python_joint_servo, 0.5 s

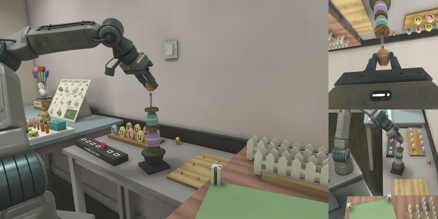R joints -55 41 -129 113 61 66 -51, 422 -244 324, 54 -36 -76, 56 83 0, 35. Torso joints 302. Base. Camera -323 -451 381, 96 20 -19, 20 -98 -4
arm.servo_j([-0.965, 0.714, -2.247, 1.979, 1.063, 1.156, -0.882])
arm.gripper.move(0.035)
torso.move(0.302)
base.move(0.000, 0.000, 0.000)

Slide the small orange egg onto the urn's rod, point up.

arm.servo_j([-0.970, 0.729, -2.195, 2.091, 1.129, 1.070, -0.957])
arm.gripper.move(0.027)
